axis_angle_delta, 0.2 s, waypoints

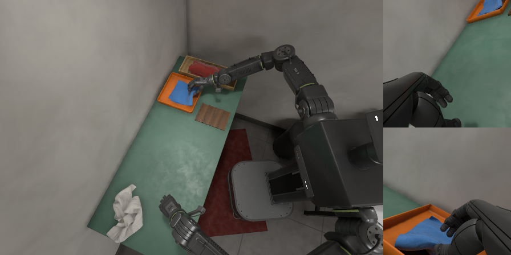R 496 -509 854, 52 23 -82, 84 -29 45, 20, tips 13 23 105, 18 56 106, 3 56 105, -10 56 102, -23 57 91. L 610 85 942, -1 0 -100, -65 76 0, 27, tips 13 -20 104, 18 -59 105, 4 -59 105, -11 -59 102, -24 -60 92. Base. Camera 533 107 1783, -2 -39 -92, -100 6 -1

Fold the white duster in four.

right position: -0.6 1.2 4.9; rotation: 0.39 0.90 0.19 0.3; gripper: 2.1; thumb: 0.0 -0.1 0.0; index: 0.0 0.0 0.0; middle: 0.0 0.0 -0.1; ring: 0.0 0.0 0.0; little: 0.0 0.0 0.0
left position: 0.0 0.1 -0.1; rotation: -0.10 -0.04 -0.99 0.7; thumb: 0.0 0.0 0.0; index: 0.0 0.0 0.0; middle: 0.0 -0.1 0.0; ring: -0.1 0.0 0.1; little: 0.0 0.0 0.0
base: 0.0 0.0 0.0
